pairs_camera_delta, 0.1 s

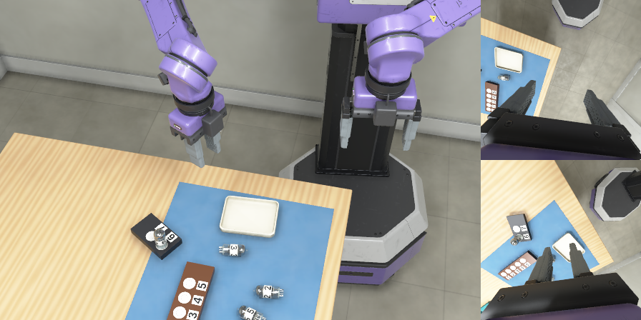R -65 -14 1149, 9 66 74, 64 -61 46, 34. L 232 -36 1062, 3 66 75, 100 4 -8, 94. Camera 1019, -3 -65 -76

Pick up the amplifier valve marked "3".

R: position x=+13 y=+67 z=+0 rotation rx=-1.7 ry=-9.8 rz=-12.7 | L: position x=+0 y=+0 z=+0 rotation rx=+0.1 ry=+0.0 rz=+0.0
